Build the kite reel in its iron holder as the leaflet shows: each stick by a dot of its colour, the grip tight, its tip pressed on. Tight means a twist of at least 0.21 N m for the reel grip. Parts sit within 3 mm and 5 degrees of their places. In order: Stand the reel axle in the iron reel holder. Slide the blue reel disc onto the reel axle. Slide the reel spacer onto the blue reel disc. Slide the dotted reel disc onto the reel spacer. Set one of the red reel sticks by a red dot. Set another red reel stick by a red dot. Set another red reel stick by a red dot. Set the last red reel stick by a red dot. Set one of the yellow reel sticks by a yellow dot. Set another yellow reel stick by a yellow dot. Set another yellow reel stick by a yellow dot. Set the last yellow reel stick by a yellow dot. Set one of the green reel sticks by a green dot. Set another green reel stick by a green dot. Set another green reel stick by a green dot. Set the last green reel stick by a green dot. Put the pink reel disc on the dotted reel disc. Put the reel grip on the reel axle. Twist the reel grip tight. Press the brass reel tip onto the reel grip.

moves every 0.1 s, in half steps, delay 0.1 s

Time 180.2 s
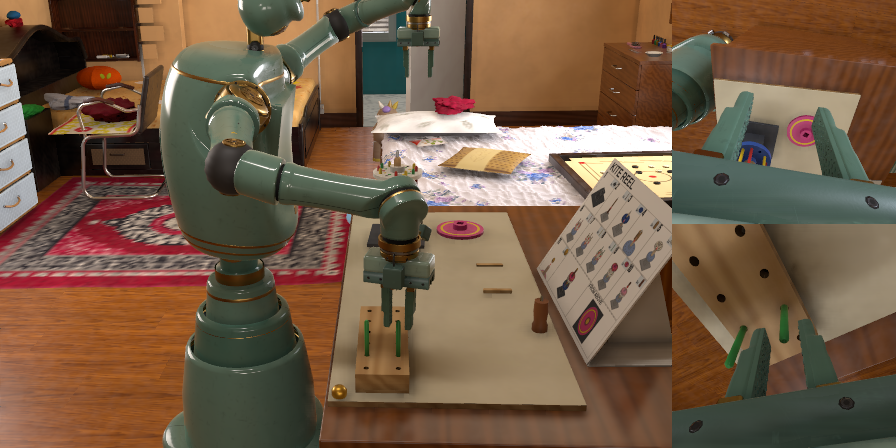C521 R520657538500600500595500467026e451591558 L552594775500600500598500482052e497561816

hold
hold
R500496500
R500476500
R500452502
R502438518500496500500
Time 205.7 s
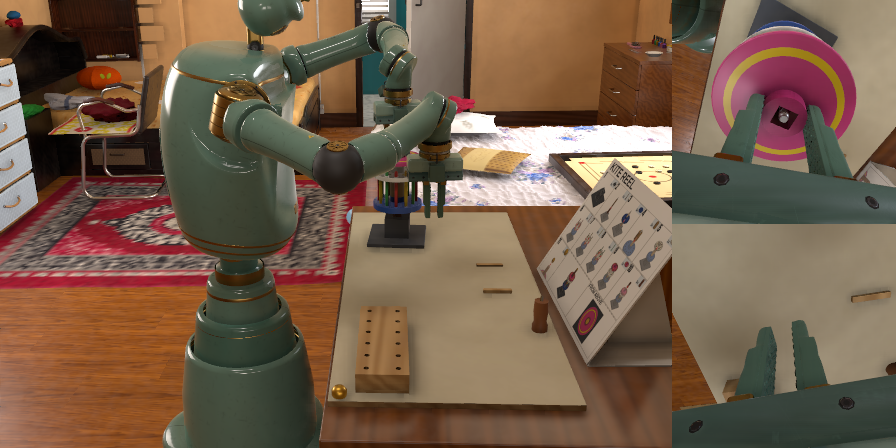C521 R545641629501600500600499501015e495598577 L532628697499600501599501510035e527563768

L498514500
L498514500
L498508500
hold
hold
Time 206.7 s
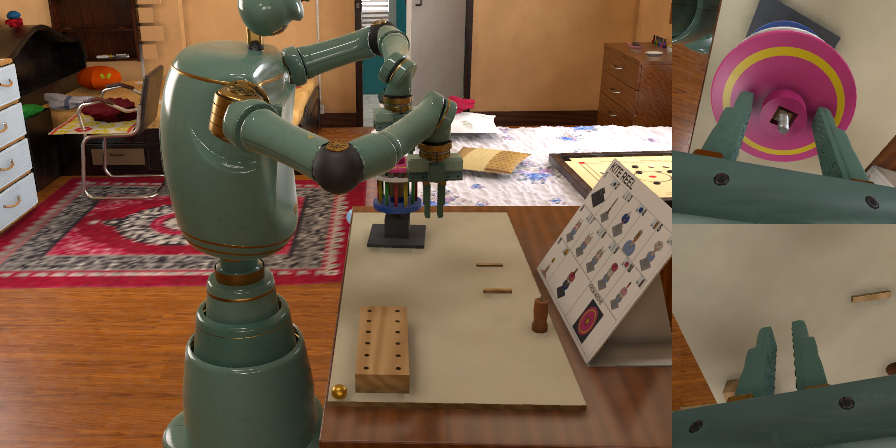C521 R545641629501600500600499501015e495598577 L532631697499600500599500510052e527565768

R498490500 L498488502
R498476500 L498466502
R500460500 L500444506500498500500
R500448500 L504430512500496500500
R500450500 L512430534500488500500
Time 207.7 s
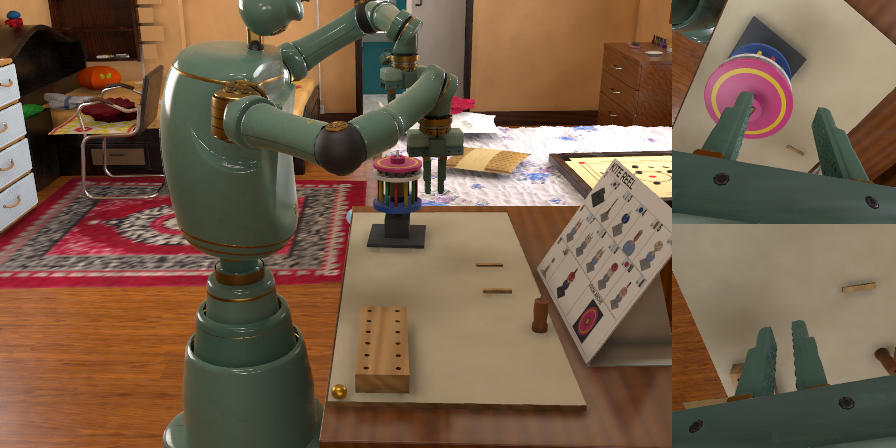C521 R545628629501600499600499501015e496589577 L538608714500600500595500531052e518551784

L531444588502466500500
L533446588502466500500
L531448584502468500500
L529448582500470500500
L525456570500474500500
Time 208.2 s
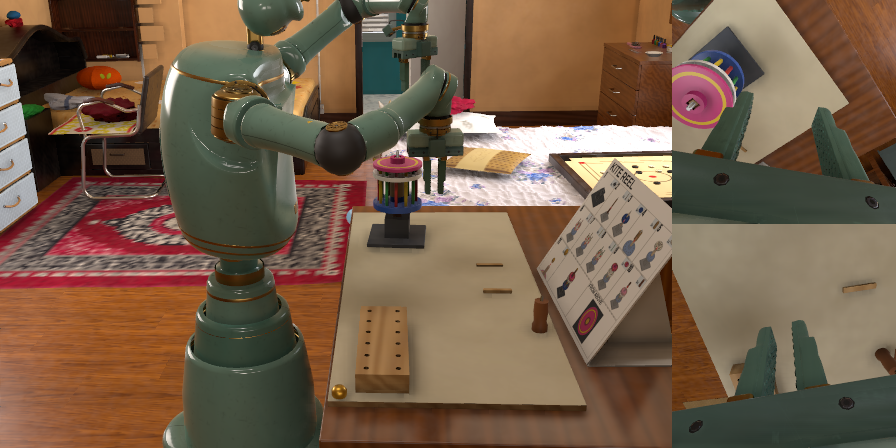C521 R545628629501600500600499501015e496589577 L547593737500600500581500558052e507546797

L518468552502482500500
L512480530502488500500
L506490514
hold
L498500500
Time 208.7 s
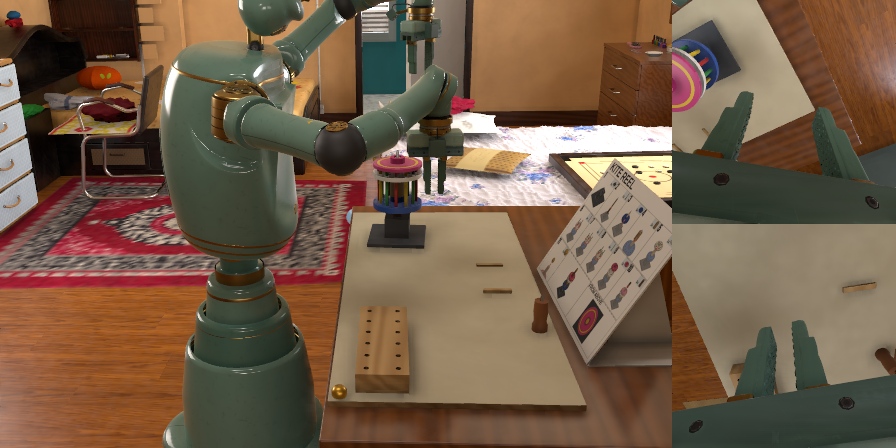C521 R545628629500600500600500501015e496589577 L551586749500600499571501570052e502544801

hold
B500496500
B501485499
B502473498
R500502492502502500500 B502467498
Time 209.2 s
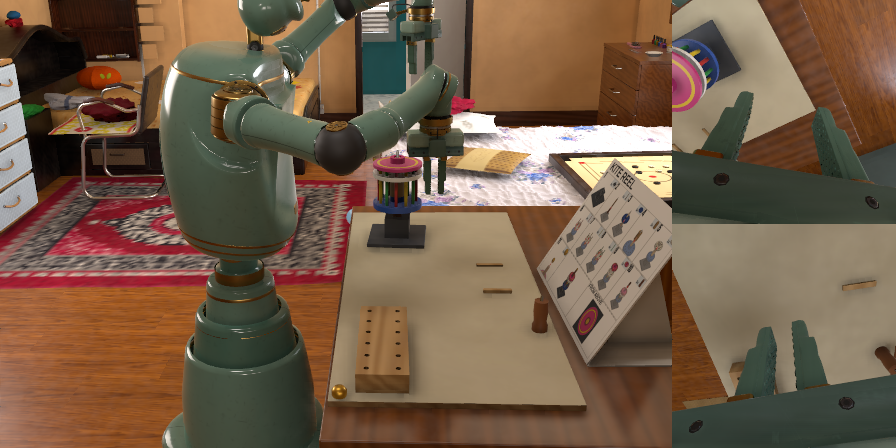C521 R545627627501600499600500501015e496589574 L551586747500600499572501570052e502544798

B501470498
R498498502 B501482499
hold
hold
hold
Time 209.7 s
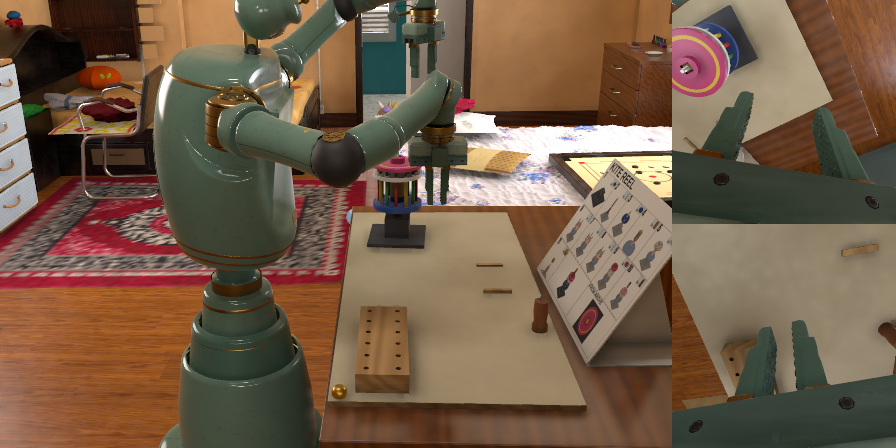C521 R544628613501600500600499499015e495589562 L551586733500600500572500570052e503544786

hold
hold
hold
hold
R500504500 L500504500
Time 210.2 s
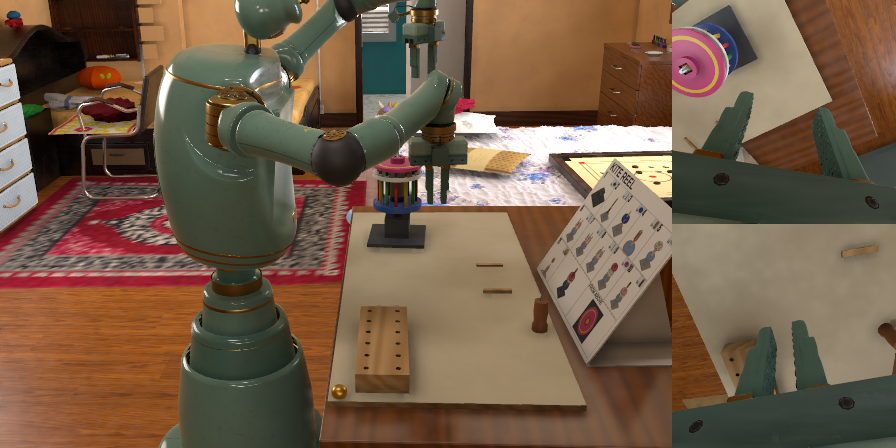C521 R544628613500600500600500499015e495589562 L551586734500600500572500569052e503544786

R500514498e502502496 L500514498e504516502
R500528500e504510494 L500528500e508530502
R500540500e506524492 L502540502e510542504
R502550500500500502500e506534492 L502550500e506540504
R500556500e508538492 L504558500500500502500e504534502
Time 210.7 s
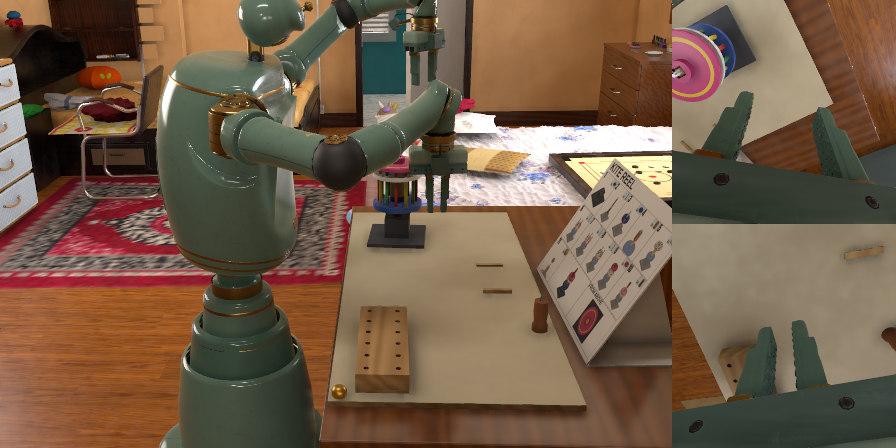C521 R545634613500600500600500499015e496592561 L552592734500600500572500569052e504550787

R498546500e506536492 L508554500e508534500
R498540500e506534492 L510552500500500504500e514540498
R500538500e508536492 L512554500500500506500e520546498
R500540500e508538492 L514558500500500506500e524550498
R500540500e508536492 L516558500500500504500e524550498
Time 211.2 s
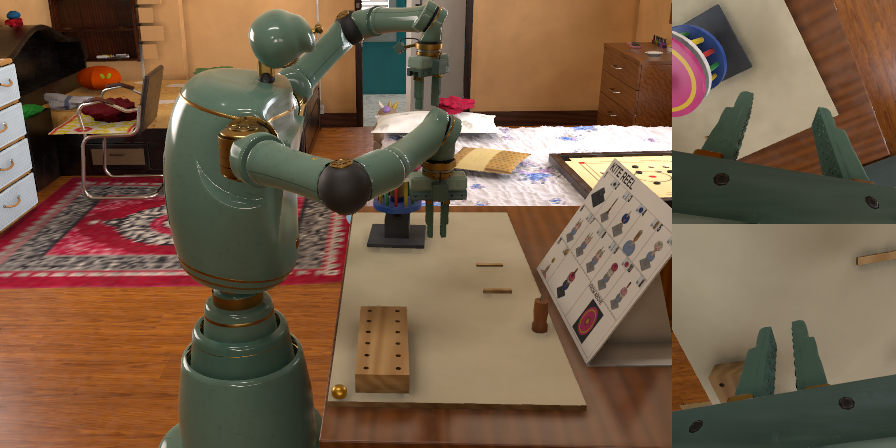C521 R545647613500600500600500499015e498602559 L554608734497600500572503570052e507561787

R498542500e508538492 L516562500500500504500e526554498
R498538500e508538492 L514560498500500506500e524552498
R500540500e510540492 L514564498500500506500e526554498
R500542500e510540492 L516562498500500506500e526554498
R498540502e508538492 L516562500500500506500e528556498
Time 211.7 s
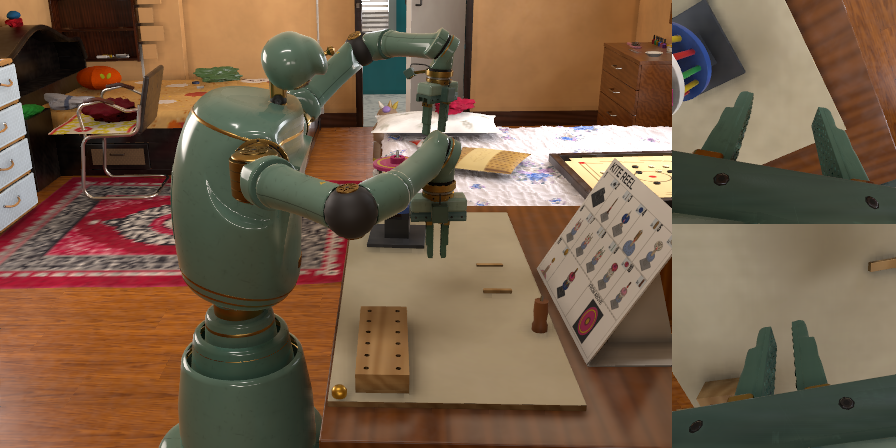C521 R545658613500600500600500499015e500613557 L559625733492600500572506569052e514576786

R496530500e506532492 L512552500502500506500e522546498
R496518500500500498500e506522492 L506534500e516536498
L502512500e506518500
R498498500 Le500502500
hold
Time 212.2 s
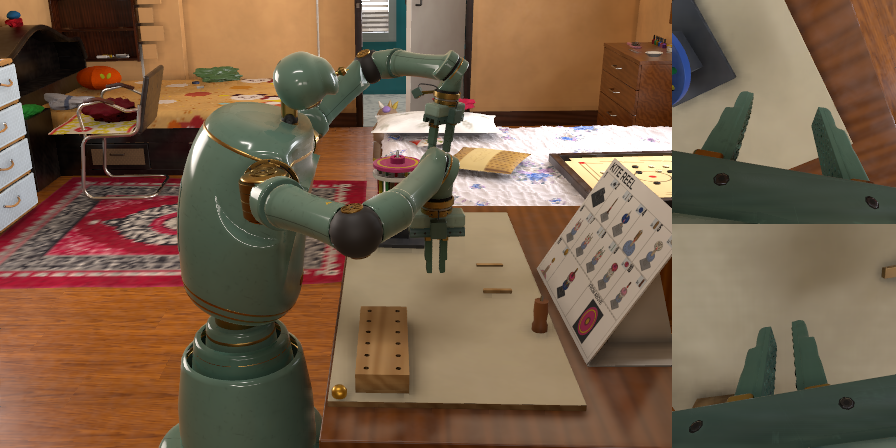C521 R545666613501600500600499499015e502620555 L562636733487599501571508570052e519586786

hold
hold
E501498
L498500500 E504481
E511452
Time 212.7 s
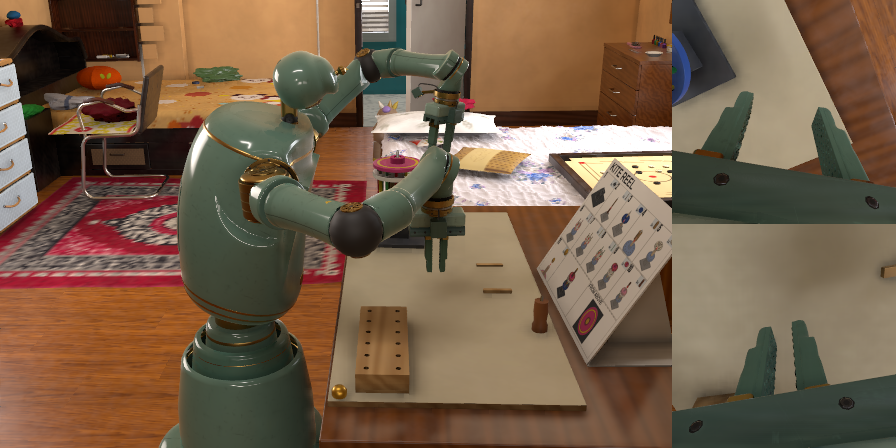C521 R545665613500600500600500499015e502619555 L562636733488599501571508570052e519586786

E518421
E522404
E521409
E515435
hold
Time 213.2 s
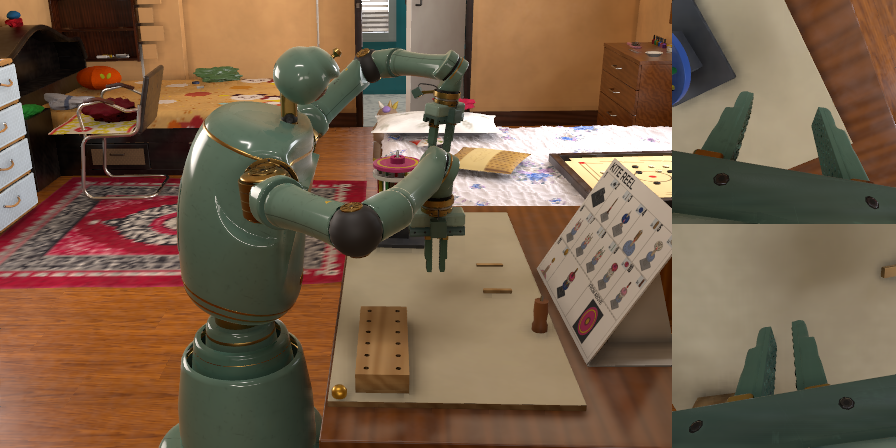C521 R545665613500600500600500499015e502619555 L562636733488599501571508570052e519586786

hold
hold
hold
hold
hold
R507484493500496500503
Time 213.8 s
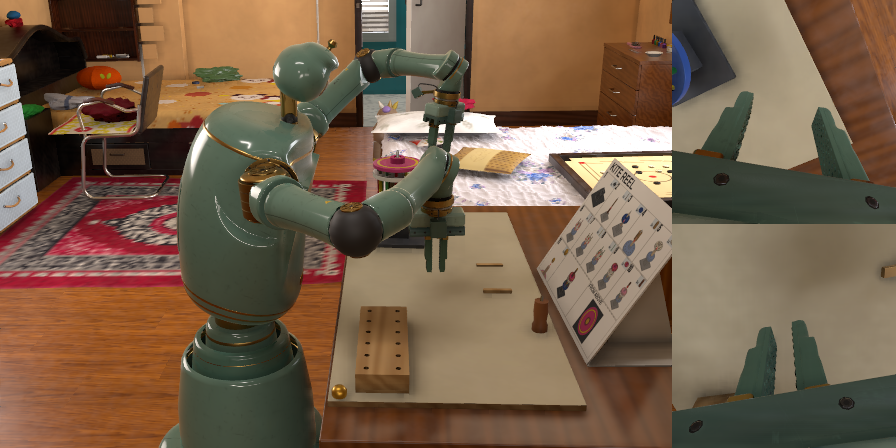C521 R545665613500600500600500499015e502619555 L562636733488599501571508570052e519586786

R520472482500492500512
R542474464500484500500
R562486448500476500509
R573492437500472500500
R575494433500472500509
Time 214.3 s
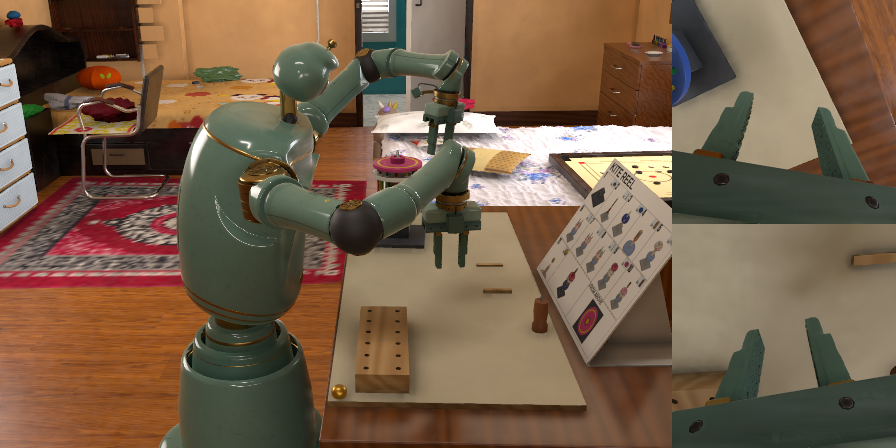C521 R553660606500600500599500511036e502619556 L562636733488599501571508570052e519586786

R575494433498472500500
R575492433498470498507
R575492433498470498500
R575492433498472498500
R573492437498472498500
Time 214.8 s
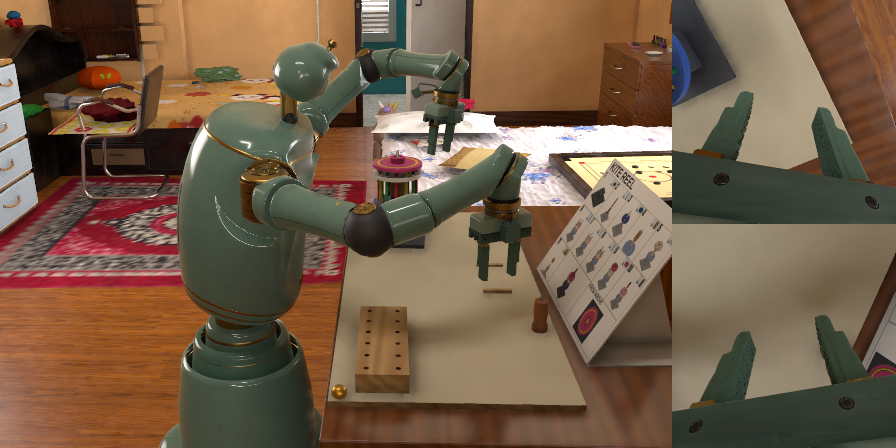C521 R574658588499600501593501537052e509621561 L562636733488599501571508570052e519586786

R566494440498474498500
R553500453498480498500
R535506469498486498500
R518510484
R507510495498498498500
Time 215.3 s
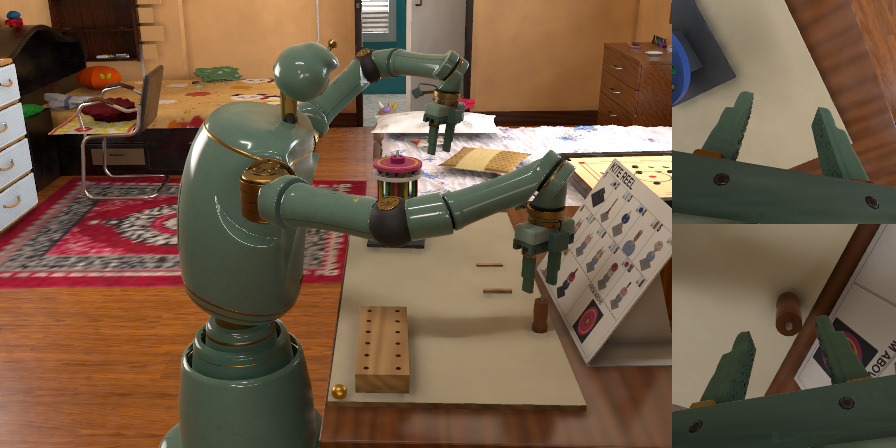C521 R590658575499600501583500556052e520622572 L562636733488599501571508570052e519586786

R500506498
R500502500
hold
hold
hold
R498500500
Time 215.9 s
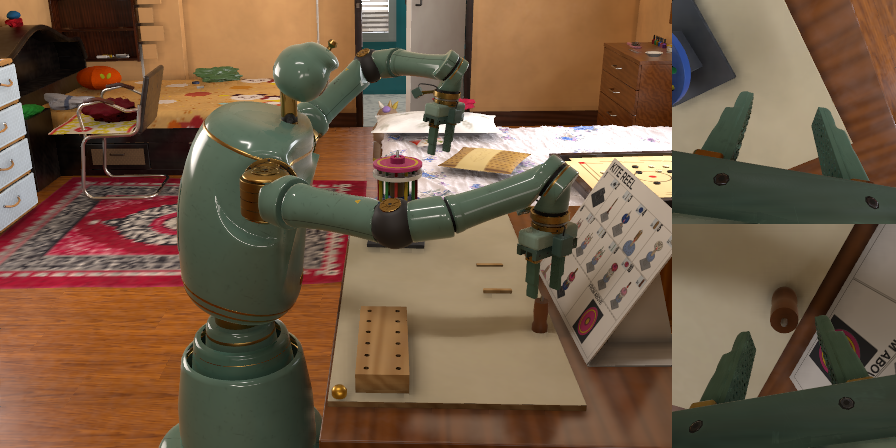C521 R591660574500600500583500556052e520623572 L562636733488599501571508570052e519586786

R498502500
R498516504
R497532508
R497546506
R500552502500500498500
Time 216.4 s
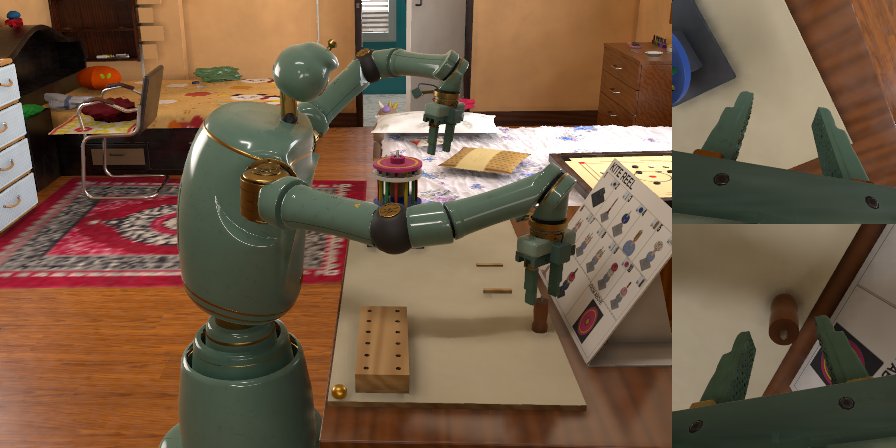C521 R590665575500600500583500556052e520626572 L562636733488599501571508570052e519586786

R498552500
R498550500
R498542500
R500530500
R498514500
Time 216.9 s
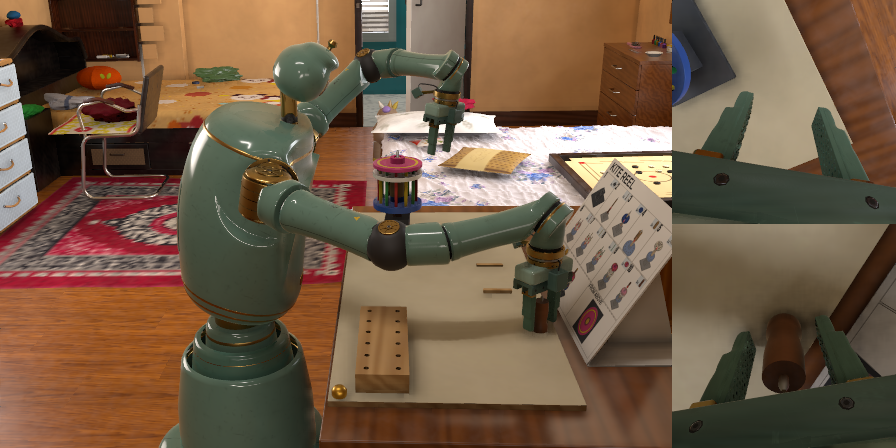C521 R590678575500600500583500556052e518633571 L562636733488599501571508570052e519586786

hold
hold
R500498500500500500460
R500500500500500500460
R500498500500500500465
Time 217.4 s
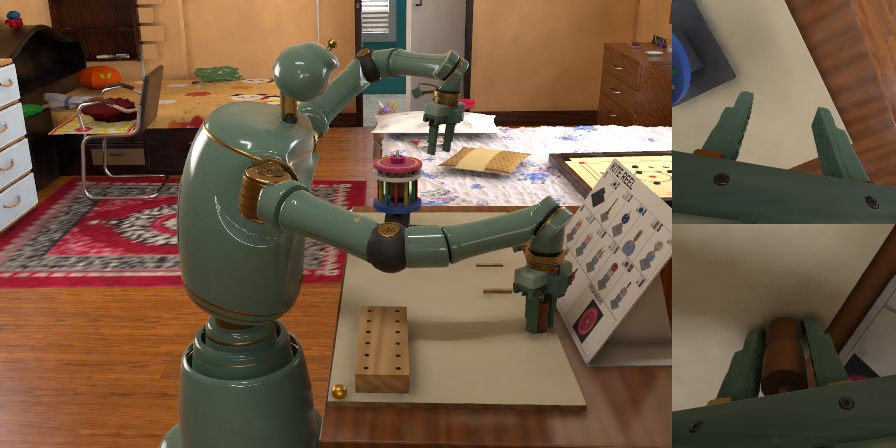C521 R590679575501600500583499556028e518634571 L562636733488599501571508570052e519586786

hold
R498496500 L498498502500498500500
R494478501 L495494514498496498500
R492460503 L494492518498496498500
R494468503
R498488500
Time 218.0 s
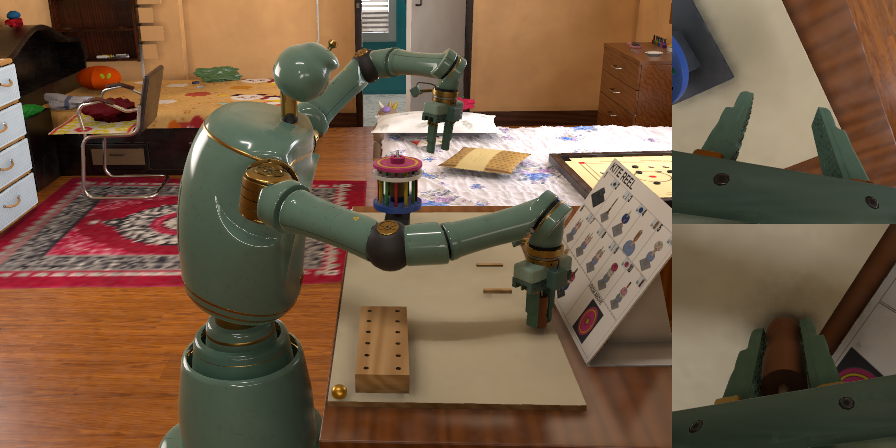C521 R589675575501600500583499556028e518632570 L561635735489599500570508571052e517586788

hold
L498500500
hold
hold
hold
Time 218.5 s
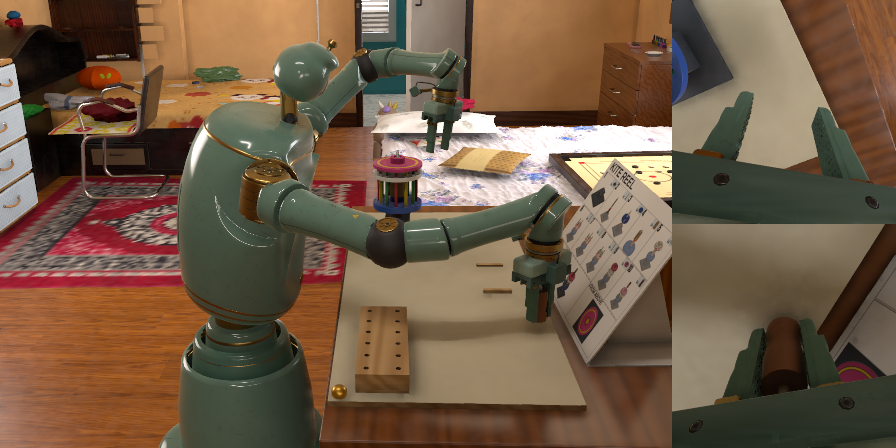C521 R589674575500600500583499556028e518632570 L561635735488599500570508571052e517586788

R498498498
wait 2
R498498500
hold
R492492503 L497504510500496498500
R481480506 L493512527500492498500
R462478514 L489524551500490496500
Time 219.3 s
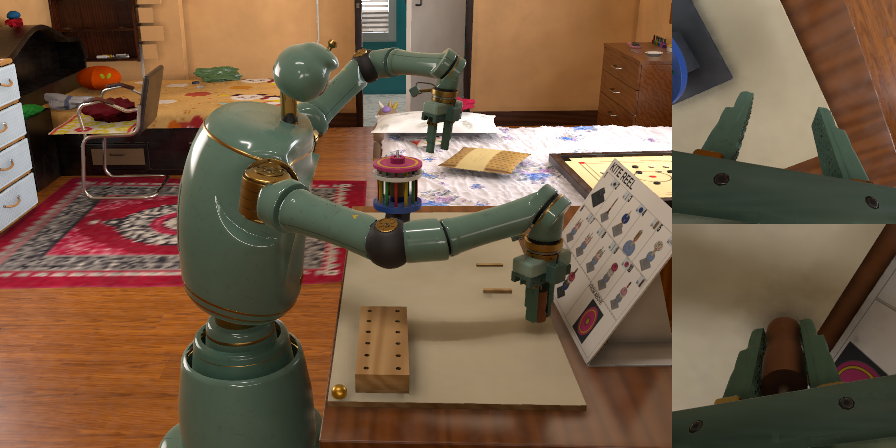C521 R589673575501600500583500556028e517631569 L561636736489599500569508572052e517587788

R437494524 L485534569501486494500
R421508528 L484540579501482492500e458552562
R417512528 L483542585503480492500
R429510525 L483542585503482492500
R446508519 L484540581501482492500
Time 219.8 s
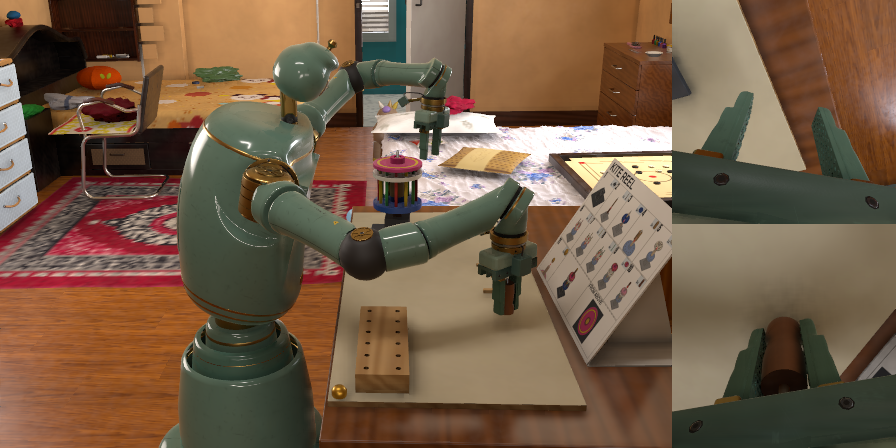C521 R573672581502600499583499556028e505632557 L557645754494600499558504581052e507598803

R469504511 L487532565501486494500
R485502505 L491524549502490496500
L493514529502494498500
hold
hold
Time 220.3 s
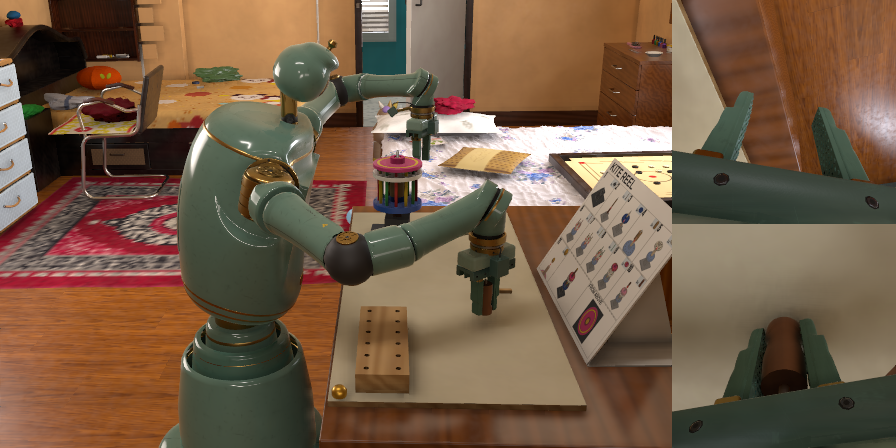C521 R565674583500600500583500556028e499632554 L554653770499600500549501587052e496608812

hold
hold
R500496500 L500496500
R498486500e498488502 L498486500500500498500e498494500
R498474500e496474504 L498474500e496486500
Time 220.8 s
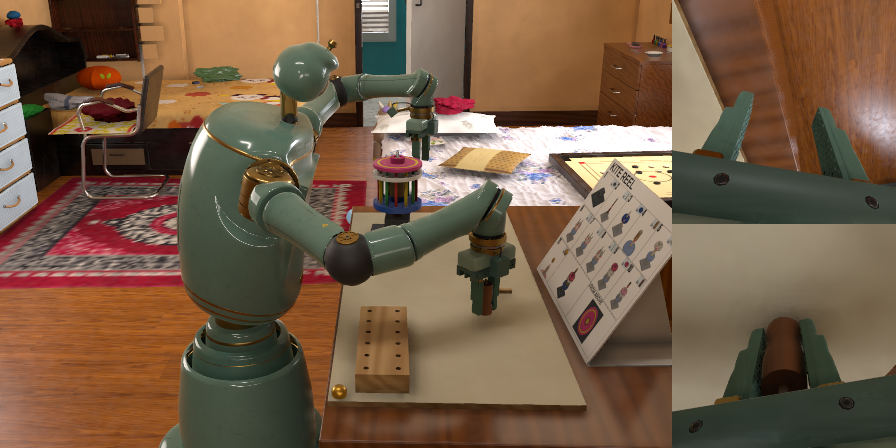C521 R565674583500600500583500556028e499632554 L554653770499600500549500587052e496608812

R498462502500500498500e493462507 L496464502e496474498
R498454502e493456509 L496458502e496464498
R498446500e493450509 L498448500e494454495
R496444500e495450510 L498444500e496454496
R498448500e495452510 L498446500e496456496
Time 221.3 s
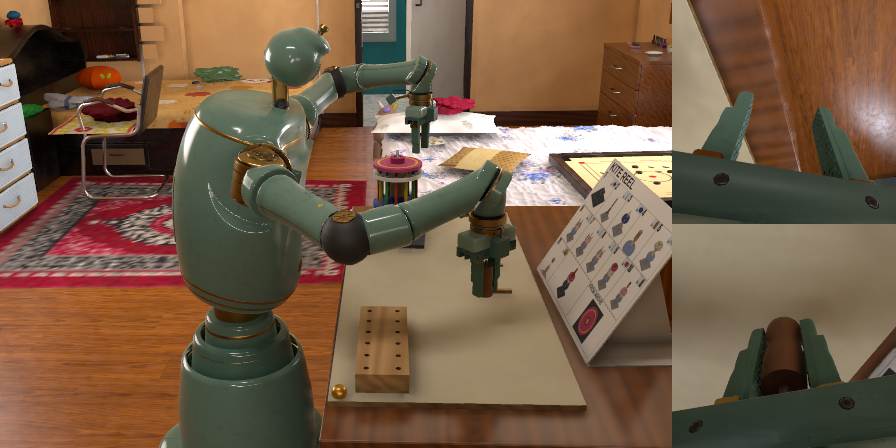C521 R565663583501600500583499556028e498622556 L554643771500600500549500587052e495600811

R500454500e495456510 L498454500e494458495
R500460500498500498500e495460510 L498460500e494460495
R498460500e495460510 L500460500e494460495
R498456500e495454510 L500456500500500498500e494456495
R498456500500500500500e497454512 L498456500e494456495
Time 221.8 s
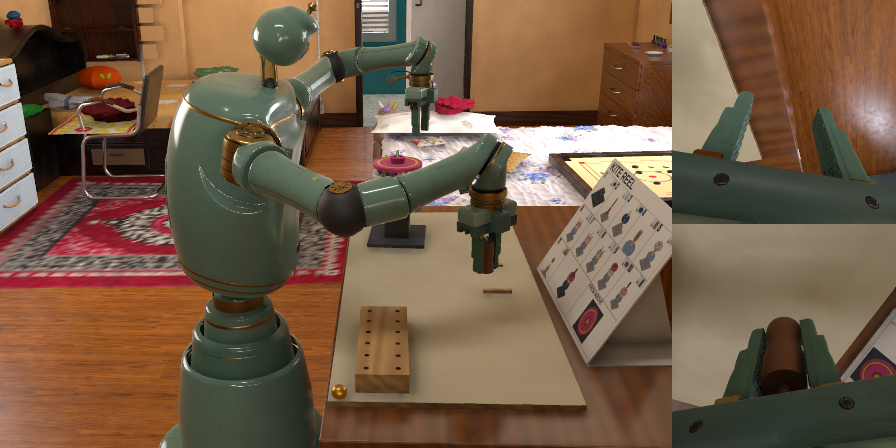C521 R565650583502600500583499556028e497609558 L554630771500600500549500587052e494588810

R500456500e497456512 L498456500e496456496
R500456500e497456512 L500456500e496456496
R500454500e497454512 L500454500e497456494
R498454500e497454512 L498454500e499456494
R498456500500500500500e497454512 L500456500500500500500e499456494
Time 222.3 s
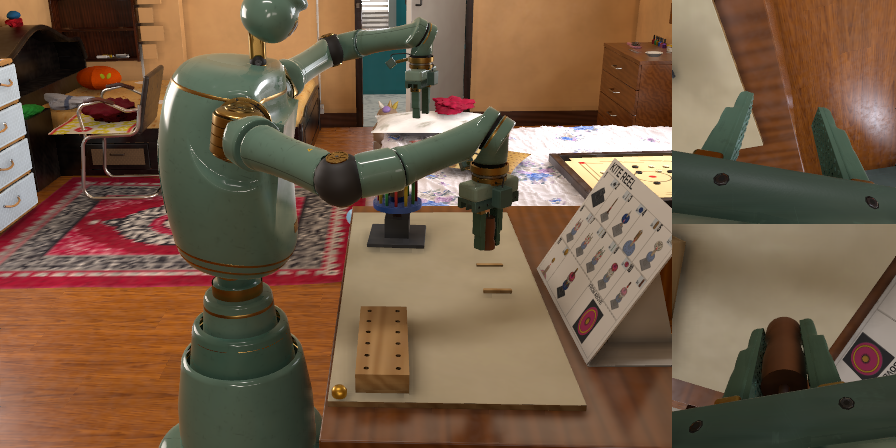C521 R565638583501600500583499556028e496597562 L554618770501600500549500587052e493576808

R500458500e499456512 L500458500e499456494
R500456500e499456512 L500456500e499456494
R500458500500500500500e499456512 L500458500500500500500e499458494
R500466500e499460512 L500466500e498462496
R500478500e499472510 L500478500e498472496
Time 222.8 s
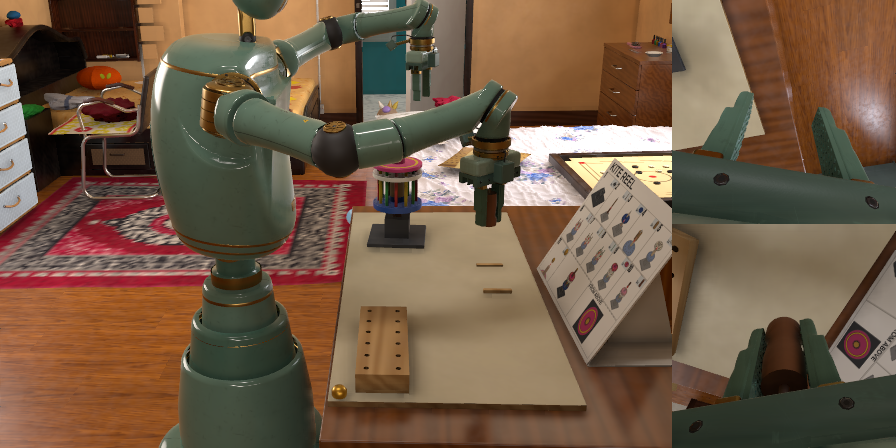C521 R565627583501600500583499556028e495585565 L554607770500600500549500587052e492564807

R500488500 L500488500e500486498
R500496500500500500500 L500496500e504502498
Le500502500
L500496500500500500500
L498496500
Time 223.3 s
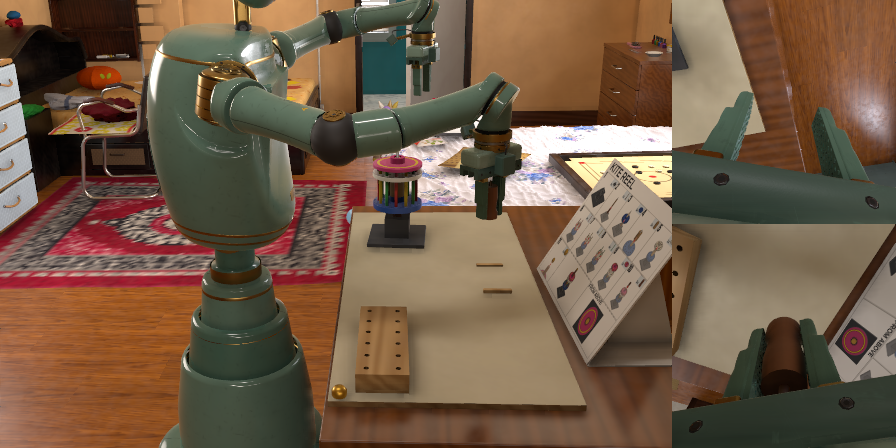C521 R565624583501600500583499556028e495581566 L554604770500600500549500587052e492561806

hold
R495490508500496500500
R492476523500492500500
R485470549500484500500
R478480578500474502500
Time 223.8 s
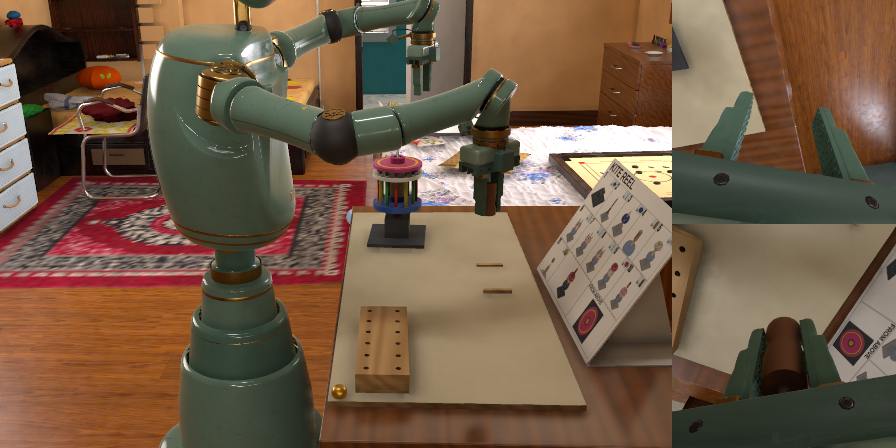C521 R564622585501600500581499559028e495580566 L554604770500600500549500587052e492561806

R472490598500468502500
R469494607502466500500
R467494609502464500500
R467492609502462502500
R469492609500462502500
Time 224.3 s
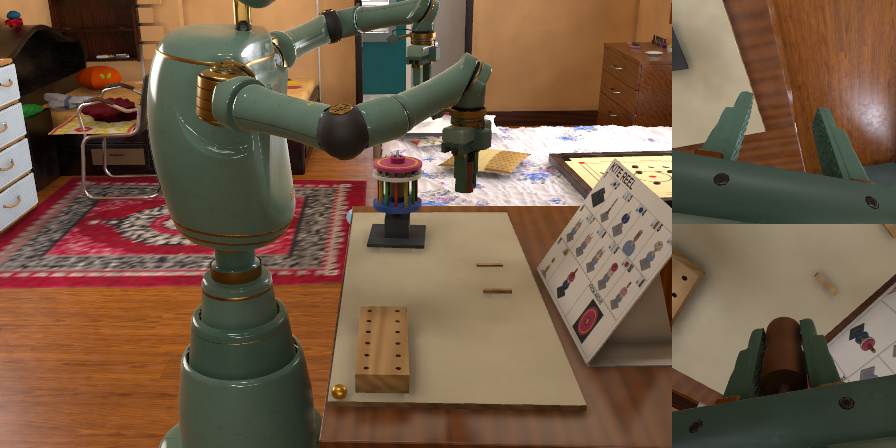C521 R557619610501600500561499579028e498579569 L554604770500600500549500587052e492561806

R469494609500464500500
R469492607502464500500
R467492607502464502500
R467494607500464500500
R469494607500464500500
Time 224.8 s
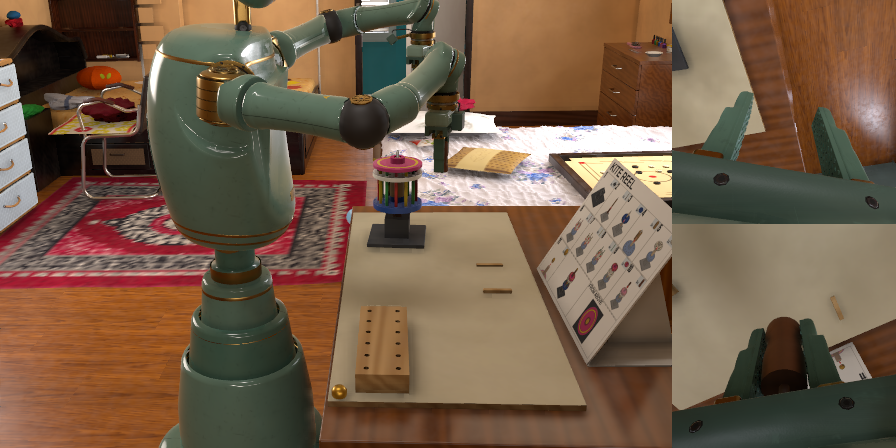C521 R548617640500600500530500595028e508578582 L554604770500600500549500587052e492561806

R469492605502464500500e533504574
R467492607502464500500e530506579
R469494605502466500500
R469494605500464500500
R469492605500464500500
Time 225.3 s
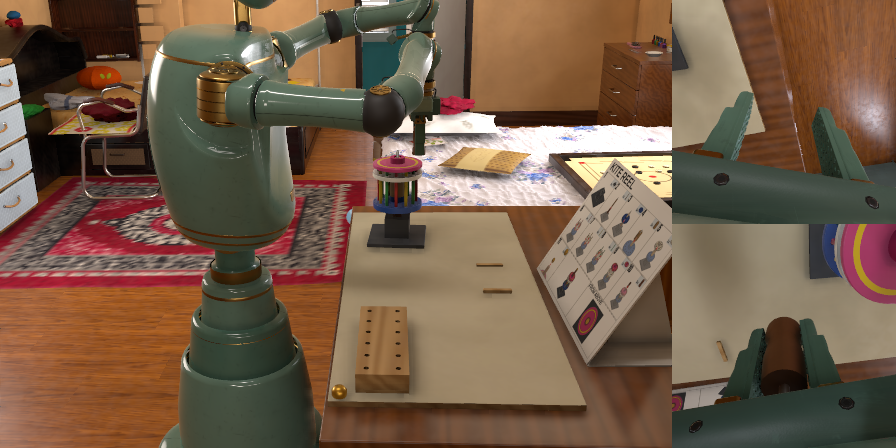C521 R540616669500600500497500600028e516578602 L554604770500600500549500587052e492561806

R469492605502466500500
R470496594502470500500
R476500574502476500500e497514566
R485506549502484498500
R494512521502492498500
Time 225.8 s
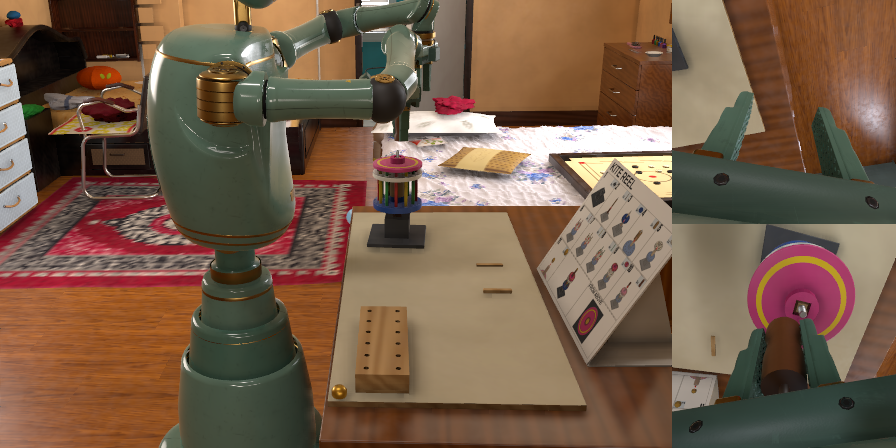C521 R532615695499600499467500594028e518578626 L554604771500600500549500587052e492561806

R497512506
R500506500
R500502500500500500500
hold
hold
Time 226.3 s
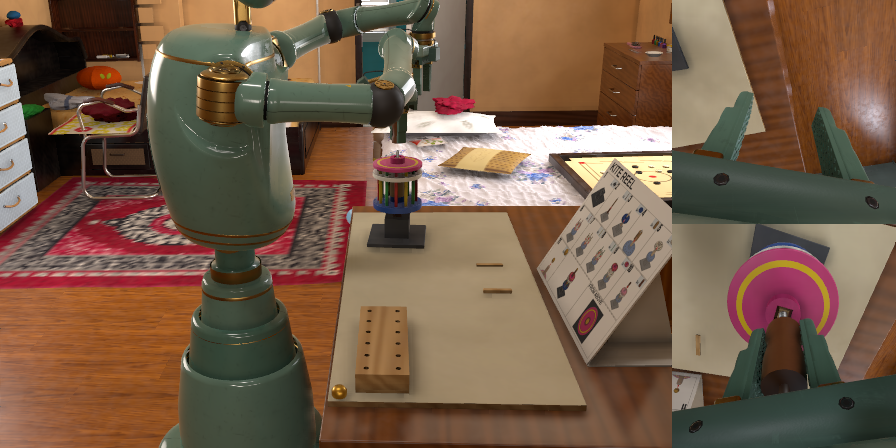C521 R532617698500600500464500593028e518580629 L554604770500600500549500587052e492561806

hold
hold
R498508498
R496516498
R496520498
R498520498
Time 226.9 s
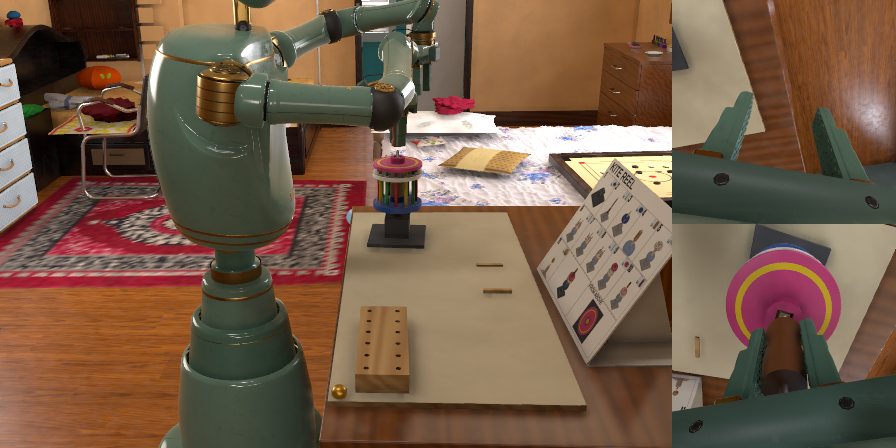C521 R531620697500600500464500593028e518582628 L554604770500600500549500587052e492561806

R500518498
R498518500
R498514500
R498512500
hold
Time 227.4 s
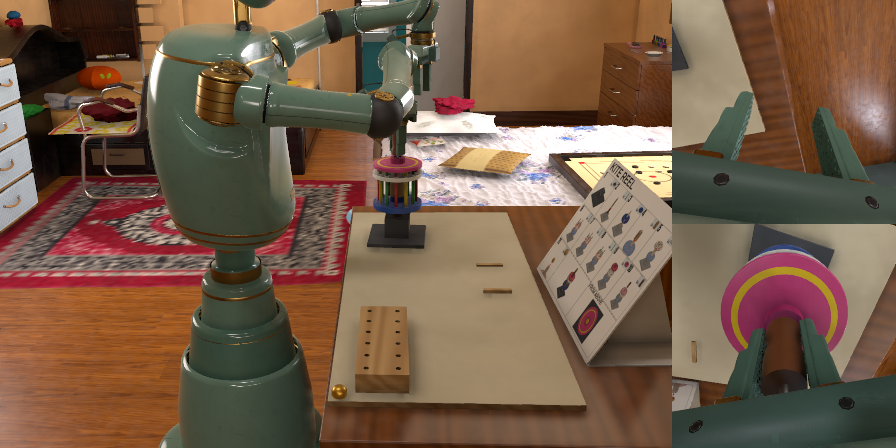C521 R531625697500600500464500593028e517586628 L554604770500600500549500587052e492561806

hold
hold
R500504500500546500500
R500504500500592500500
R500504498500608500500e505470492
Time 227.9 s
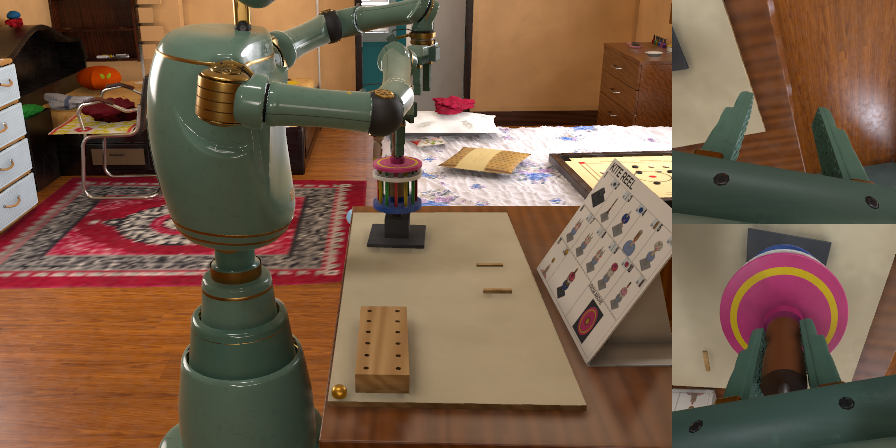C521 R531625697500600500486500599028e517585627 L554604770500600500549500587052e492561806

R500504498500610500500
R500504498500610500500
R500504498500612502500
R500504498500612502500
R500504500500610500500
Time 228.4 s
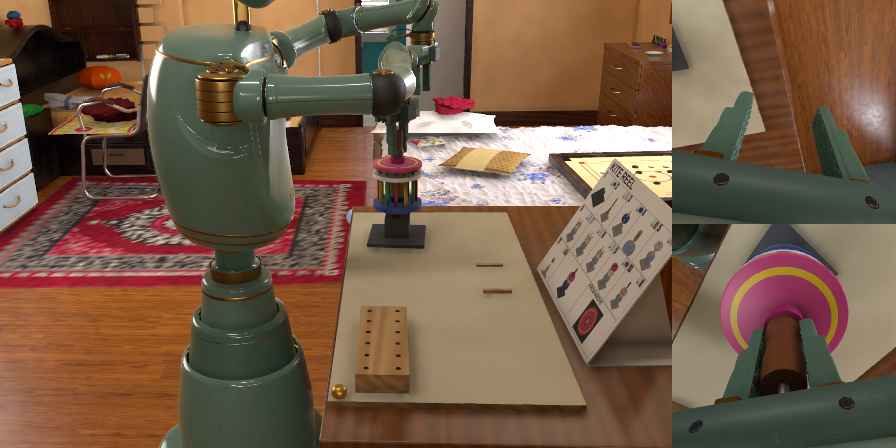C521 R531625697500600501578500563028e518575626 L554604770500600500549500587052e492561806

R498504500500612500500
R498504498500614500500e498466502
R500502498500612502500
R500502498500610502500
R500502500500612502500
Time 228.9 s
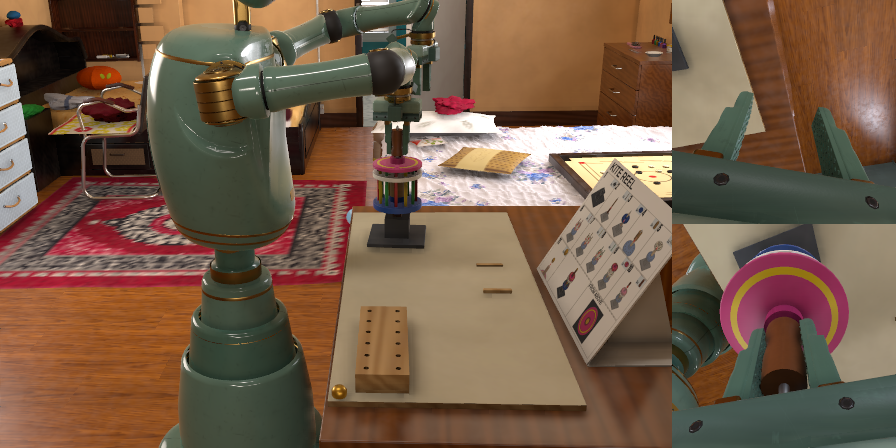C521 R531625697500600501594500465028e518564626 L554604770500600500549500587052e492561806

R498502500500610500500
R498502500500610500500
R498502498500608502500
R500502500500610502500
R500502500500610502500
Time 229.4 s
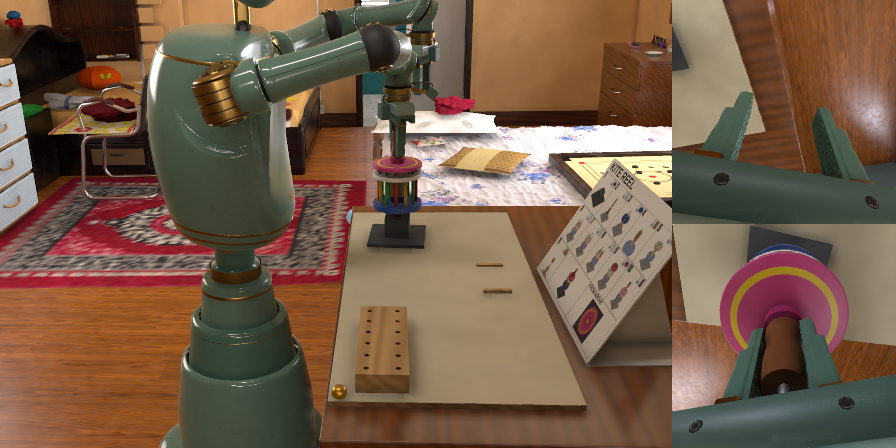C521 R531625697500600500519500402028e515552628 L554604770500600500549500587052e492561806

R498502500500610500500
R498502500500602500500
R498502500500562500500
R498502500500522500500
hold
